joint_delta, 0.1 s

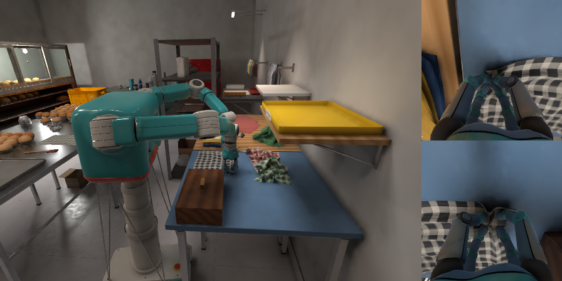R joints 95 11 -100 64 -77 67 33, 482 24 13, 0 0 -100, -82 -57 0, 21, tips 0 -16 123, 19 0 123, 0 18 123, -18 0 123. L joints 89 50 -104 90 -82 60 6, 498 232 14, 0 0 -100, 68 -74 0, 7, tips 0 9 124, 8 0 123, 0 -12 123, -8 0 124. Torso joints 406. Base. Camera 327 -928 567, 6 92 -38, 100 -7 -2

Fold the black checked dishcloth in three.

R497491500487501502495492t500503500i496500500m500497500r505500500 L496498498497499499498493t500468474i462500461m500541461r540500459 B500500500
